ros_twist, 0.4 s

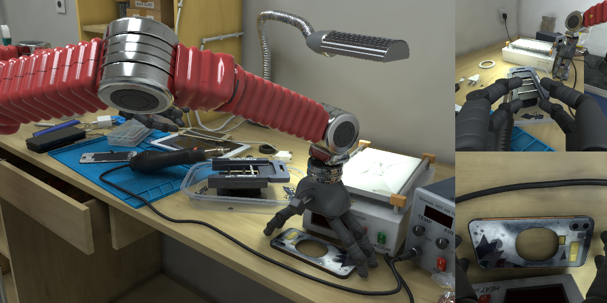R 421 -700 2, 0 0 -100, 0 100 0, 126, tips 18 -96 131, 18 97 132, -18 97 132, -18 -97 132. L 439 -323 172, 39 -86 -31, -90 -43 5, 24, tips 18 20 147, 18 -20 147, -18 -20 147, -18 20 146. Camera -221 -1031 472, 71 60 -37, 65 -76 1

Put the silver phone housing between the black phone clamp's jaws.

right_twist: {linear: {x: 0.000, y: -0.002, z: -0.010}, angular: {x: 0.00, y: 0.00, z: 0.00}}
right_gripper: {position: 0.126}
right_thumb: {thumb_x: 0.000, thumb_y: 0.000, thumb_z: 0.000}
right_index: {index_x: 0.000, index_y: 0.000, index_z: 0.000}
right_middle: {middle_x: 0.000, middle_y: 0.000, middle_z: 0.000}
right_ring: {ring_x: 0.000, ring_y: 0.000, ring_z: 0.000}
left_twist: {linear: {x: 0.000, y: 0.000, z: 0.000}, angular: {x: 0.00, y: 0.00, z: 0.00}}
left_gripper: {position: 0.024}
left_thumb: {thumb_x: 0.000, thumb_y: 0.000, thumb_z: 0.000}
left_index: {index_x: 0.000, index_y: 0.000, index_z: 0.000}
left_middle: {middle_x: 0.000, middle_y: 0.000, middle_z: 0.000}
left_ring: {ring_x: 0.000, ring_y: 0.000, ring_z: 0.000}
